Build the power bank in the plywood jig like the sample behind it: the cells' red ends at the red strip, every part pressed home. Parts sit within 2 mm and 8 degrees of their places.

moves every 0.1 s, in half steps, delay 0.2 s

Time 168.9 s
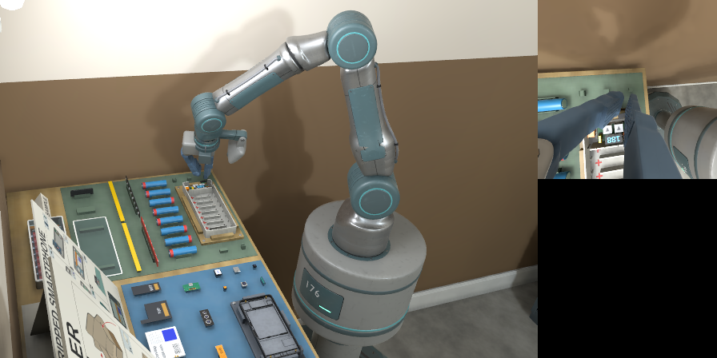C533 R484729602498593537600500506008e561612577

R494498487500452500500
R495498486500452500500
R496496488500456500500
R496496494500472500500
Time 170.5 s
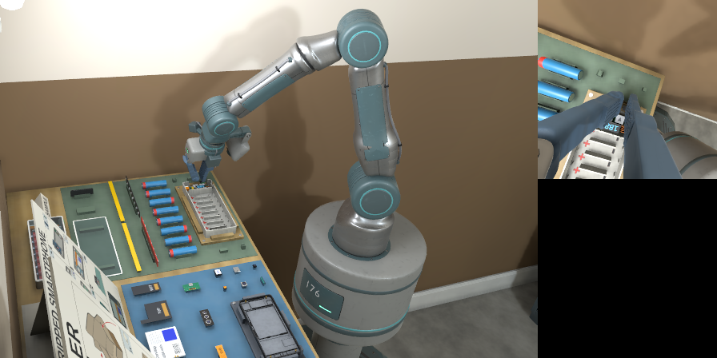C533 R481730598485593534591500541008e566611576

R501500503500538500500
R500500502500538500500
R500500500500534500500
R502500500500522500500
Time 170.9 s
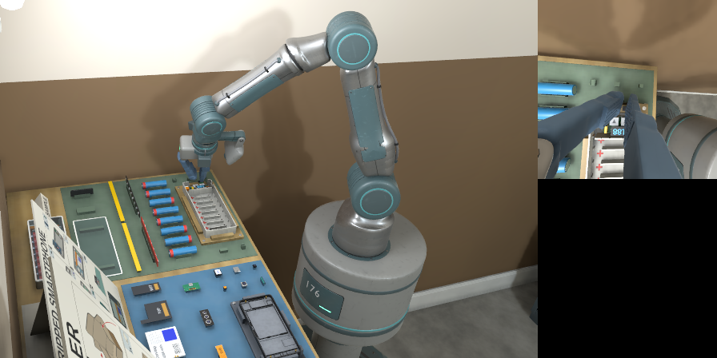C533 R481730598495593537599499514008e560613576

hold
hold
hold
hold
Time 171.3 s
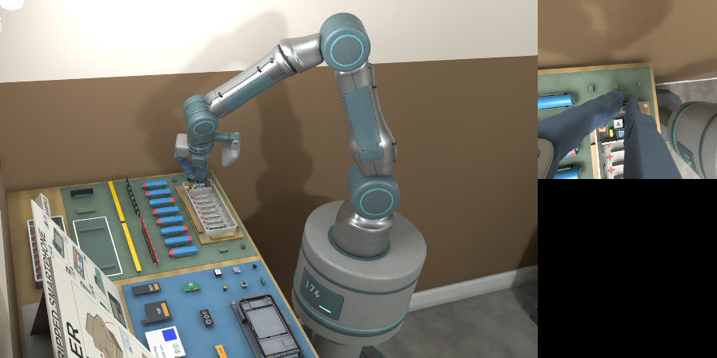C533 R481730598501593537600499501008e557614576

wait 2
R504498502500506500500
R506498502500512500500
R508500504500514502500
R508500504500514502500
R508500504500516500500
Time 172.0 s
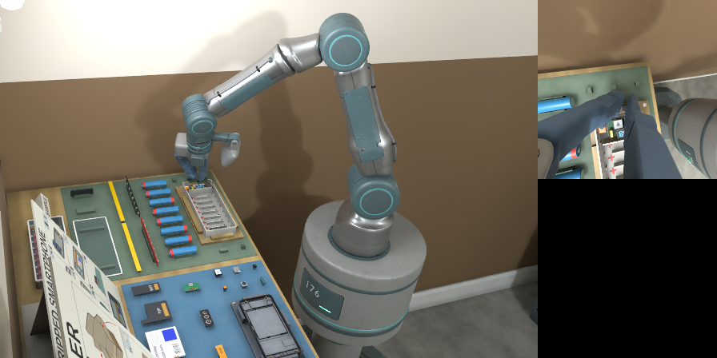C533 R481730598503593537600499495008e557614576

R508500503500516500500
R508500503500514500500
R509500503500514500500
R509500505502516500500
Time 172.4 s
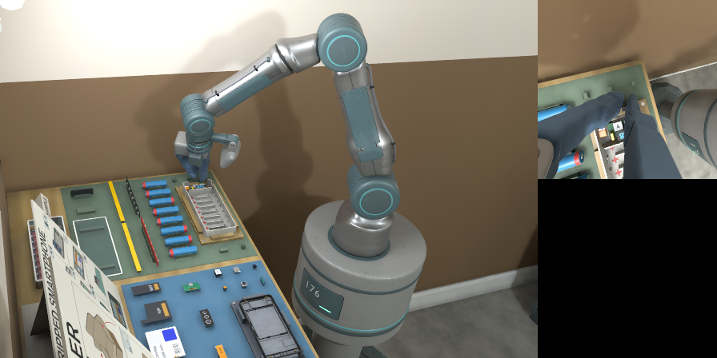C533 R482730599506593536599500484008e556614576

R509500504502516500500
R509500504500514500500
R509500504500514500500
hold
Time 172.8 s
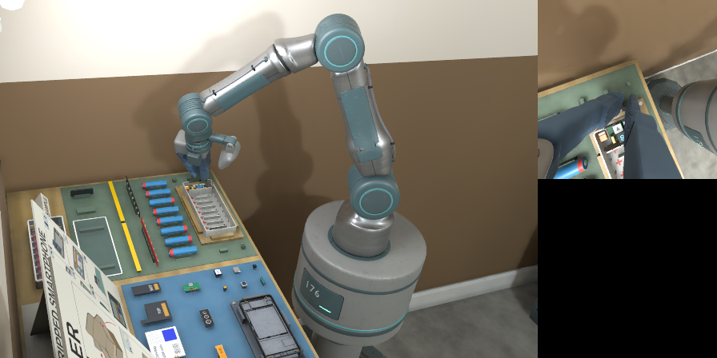C533 R483730600510593536596500473008e554615576

hold
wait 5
R504500501500504500500
R506500500500506500500
R506500500500508500500
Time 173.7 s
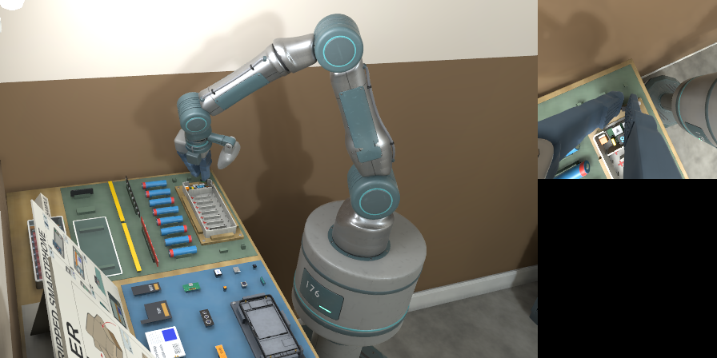C533 R484730600512593535595500468008e554615576

R506498500500508500500
R506500500500508500500
R504500500500506500500
R504500500500504500500
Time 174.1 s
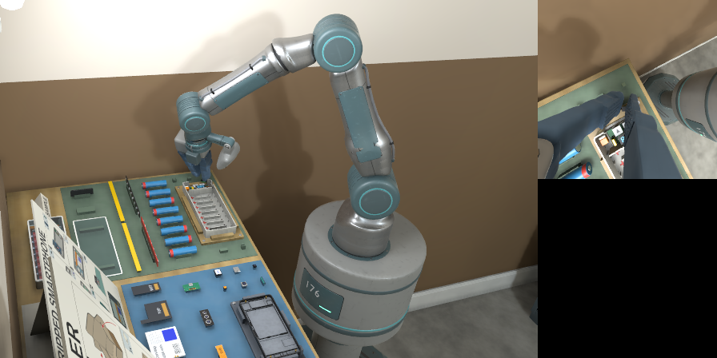C533 R485730600514593534593500462008e553615577

hold
hold
hold
hold
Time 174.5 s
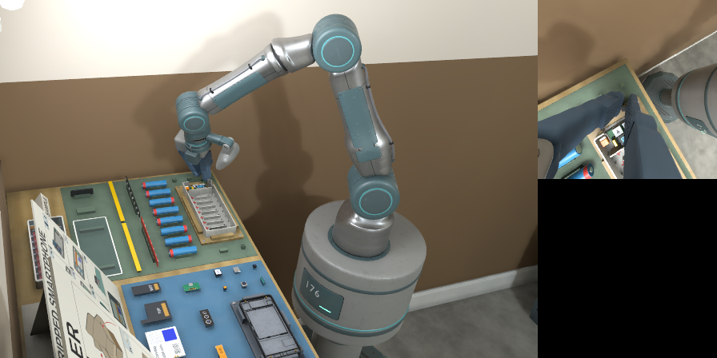C533 R485730600515593534592500460008e553616577

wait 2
R503496501
R503494501
R502488499
R502482499500498500510
R501482497496490500500
R498484496490480498500
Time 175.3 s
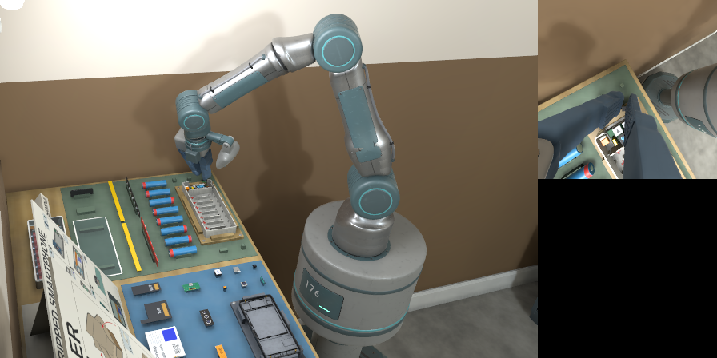C533 R485729600515593534592500460008e553615577

R495484498485470495500
R493482498484464495500
R495482497486466495500
R497484496489472496500
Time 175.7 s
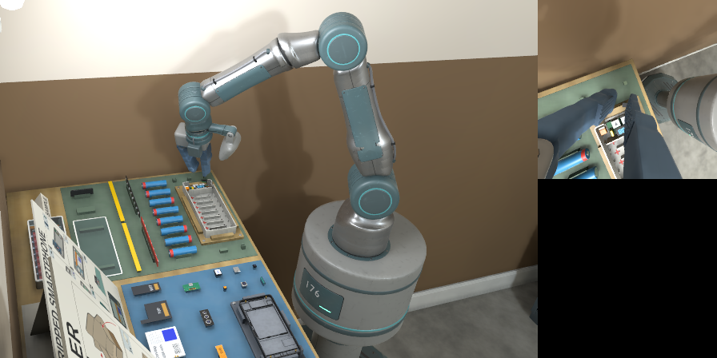C533 R483725599512595528598494480018e557614578

R498490496494480497500
R500494500496488498500
R502496500498494498500
hold
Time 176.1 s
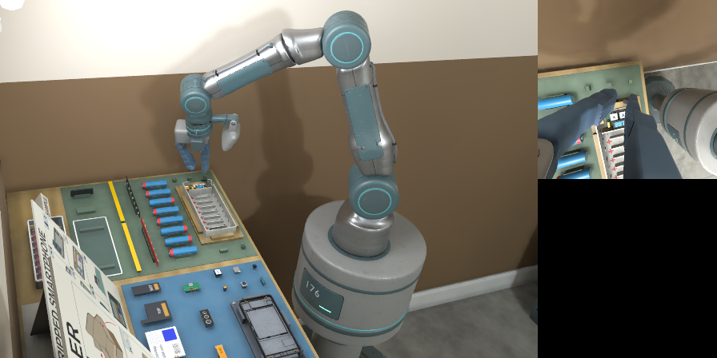C533 R483724599510597524599491496018e558613578

hold
hold
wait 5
R518518508502502502500
R532538516502502504500
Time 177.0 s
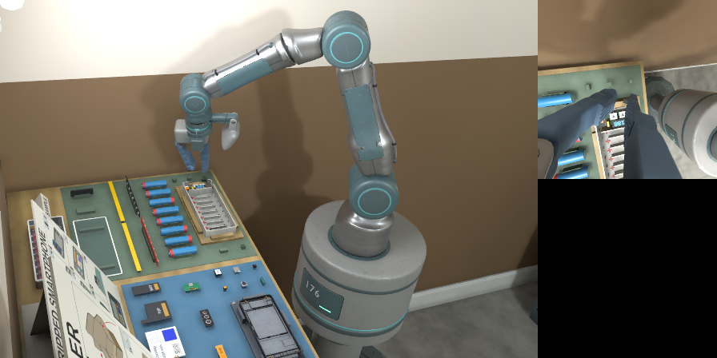C533 R483723599511597524599490497018e558613578

R526542514
R512532506
R504522500502500500500
R502514500
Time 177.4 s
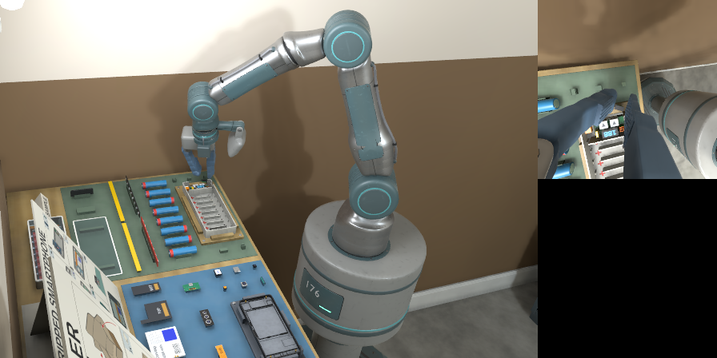C533 R487730601509597524600492496018e559613579

hold
R500498500
hold
hold
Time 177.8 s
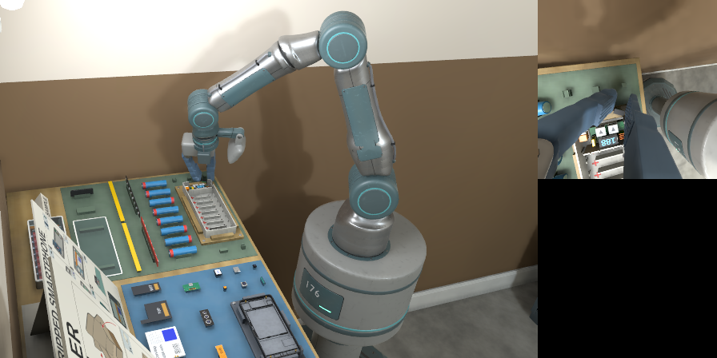C533 R487734601509596525600491496018e557614579

R500498500500500500495
hold
hold
hold
hold
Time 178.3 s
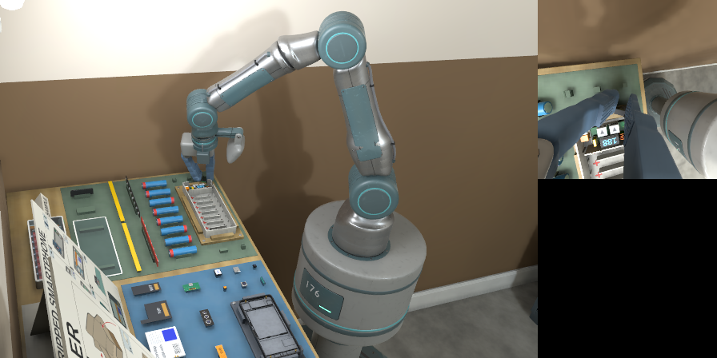C533 R486734601510596525600491496015e556614579

hold
R504496500
R504494500
hold
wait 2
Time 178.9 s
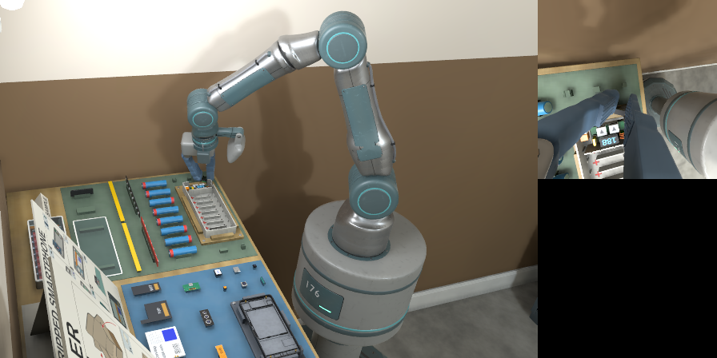C533 R487733601510596525600491496015e557614579

R502494502
R502490502
R502478500
R502466500
R502462500
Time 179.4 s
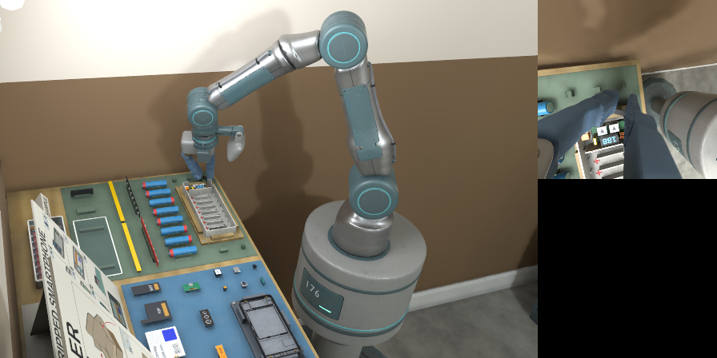C533 R487731601510596525600491496015e558614579

R506464498
R510474482504496500500
R517486460510492500500
R526490440514488498500
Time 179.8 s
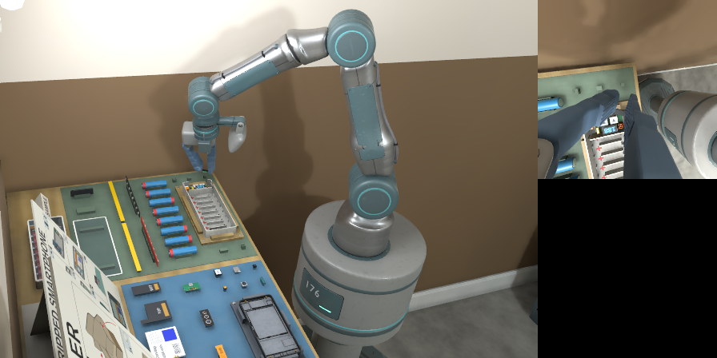C533 R487725601509596525600491496015e561612579

R531488428516486498500
R533488425518486499500
R533490424518486497500
R534492423518486498500
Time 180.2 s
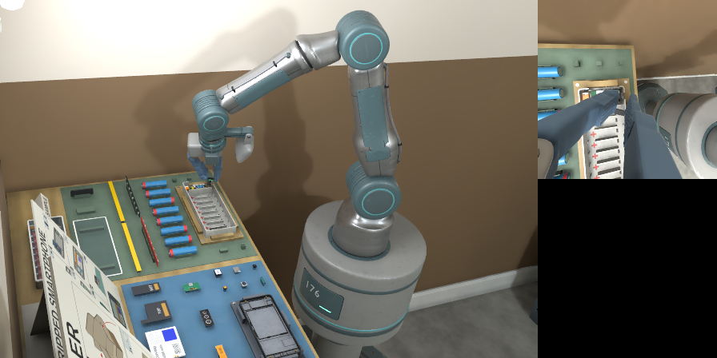C533 R493722586507592539599490506015e567611572

R532494423518484500500
R530494424518484501500
R531496425518486500500
R530498423518486500500
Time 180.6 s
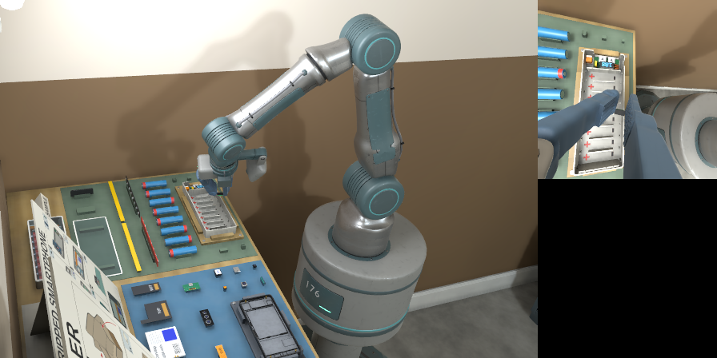C533 R500721569501585552598489516015e570610565

R531500421516486502500
R532500422516486503500
R532502424518488504500
R530502424518488504500
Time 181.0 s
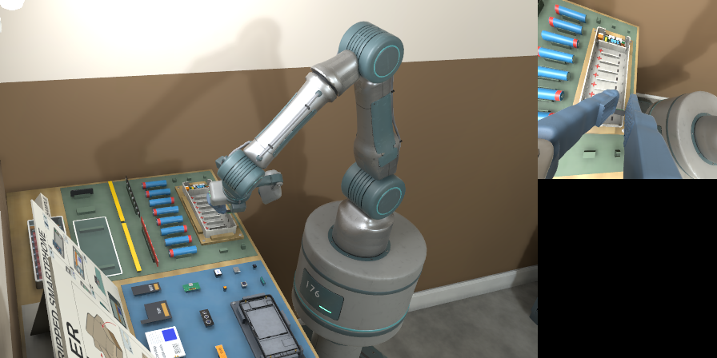C533 R505721554495578562596488524015e569611559

R528504425516486504500
R524504439514488504500
R519502454510492502500
R513500469506496501500
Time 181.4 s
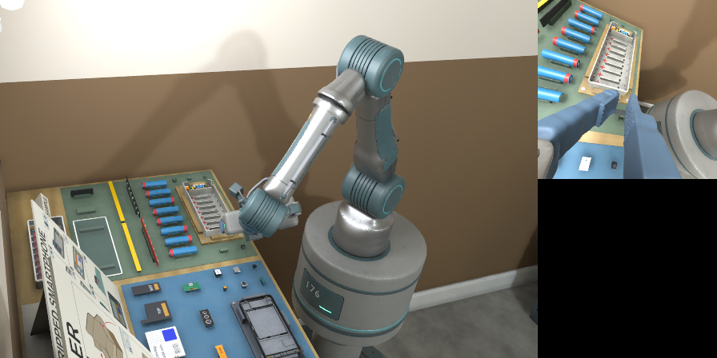C533 R511722538485569571594487532015e568615547

R508502480504498502500
R505506491502498501500
R503510499
R501516503
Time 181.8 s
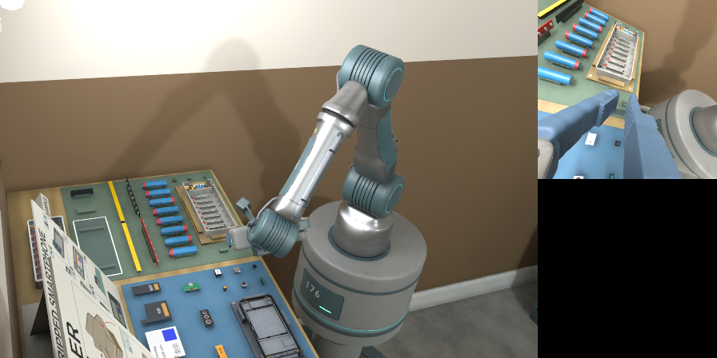C533 R514723531481565574593487535015e568617540

R499520502
R500518500
R502514501
R501508503
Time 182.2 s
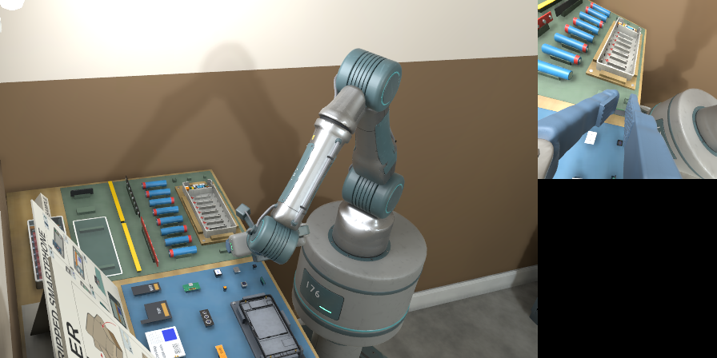C533 R514727531481565574593487535015e566619538

R501504503
hold
R502500501
hold
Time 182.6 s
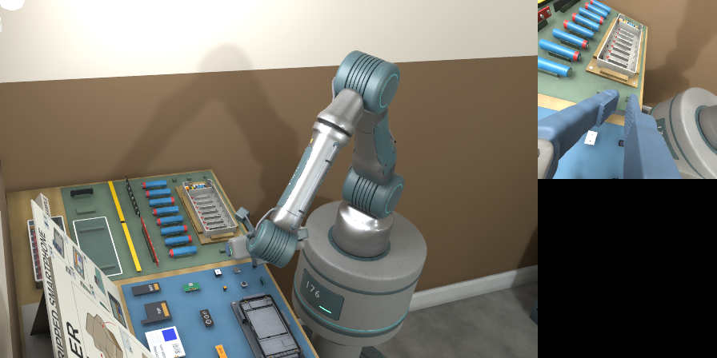C533 R514729531481565574593487535015e565619537

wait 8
R498498504
hold
hold
hold
R508502523
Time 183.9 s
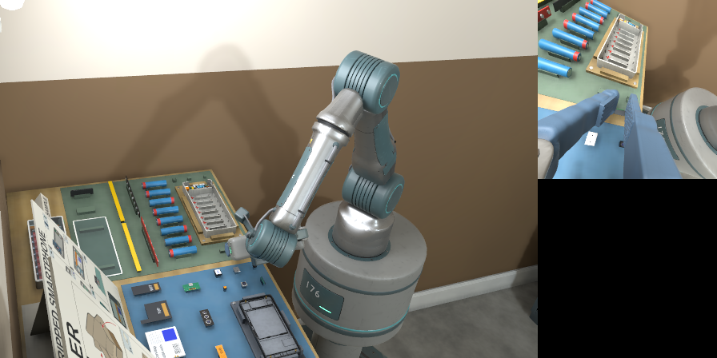C533 R513729531482565574593487535015e565619537

R513508543
R511514538
R505518519
R503514506
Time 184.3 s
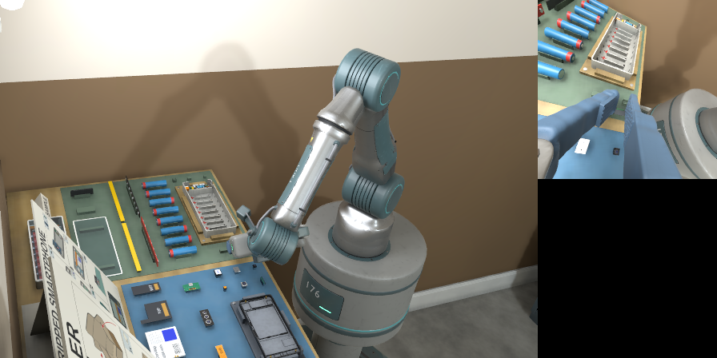C533 R515730536481565574593487535015e566618539

R501508503
hold
hold
hold
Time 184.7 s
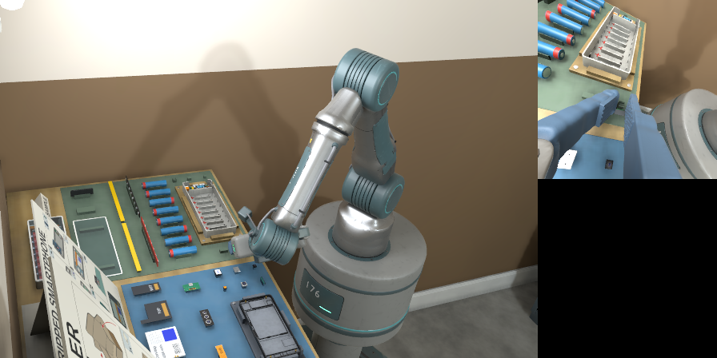C533 R515733538481565574593487535015e565619539

R502498501500500500503
hold
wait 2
R501492503
R503482504
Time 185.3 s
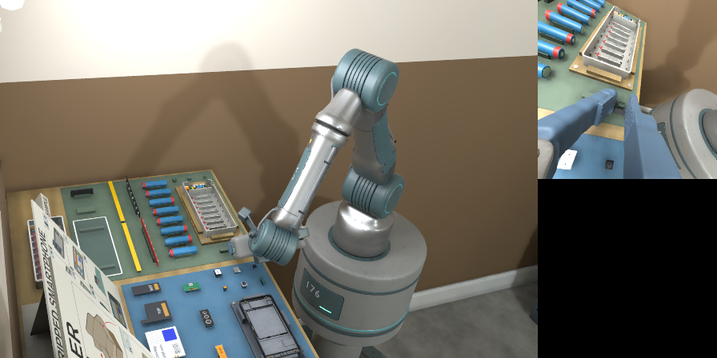C533 R515733538482565574593487535018e565619538

R504476502
R504474502
R501472503
R501472503
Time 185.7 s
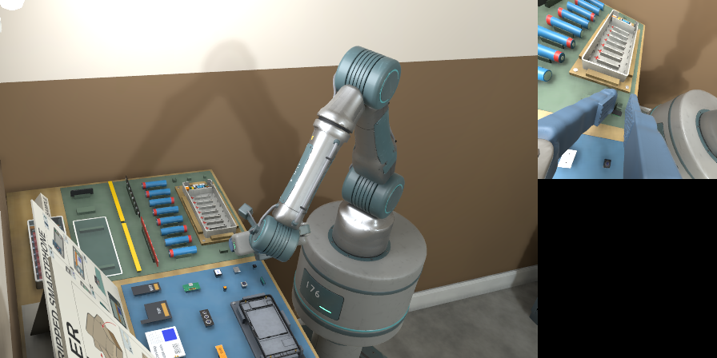C533 R516730538481565574593487535018e567617541

R502474501
R502474501
R502478501496510498489
R503488504487526495500
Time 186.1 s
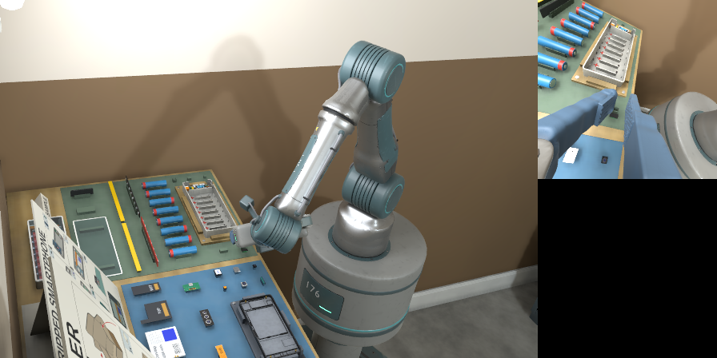C533 R516725538481565574593487535018e569615544

R502496505478542495500
R504498506469558495500
R503498503465566497500
R502500502463568501500
